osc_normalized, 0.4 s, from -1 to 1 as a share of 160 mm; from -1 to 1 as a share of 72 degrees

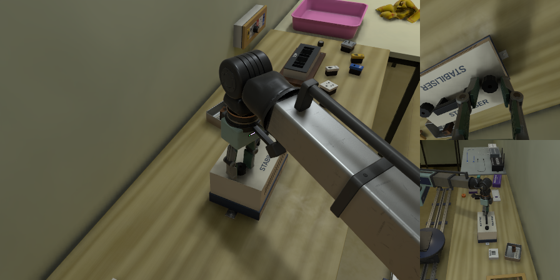R 672 -357 123, 0 0 -100, 41 91 0, 37. Camera 488 101 639, 37 -65 -67, -88 -47 -3

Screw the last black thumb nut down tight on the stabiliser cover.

[0.000, 0.000, 0.000, -0.003, 0.000, 0.652, 0.22]
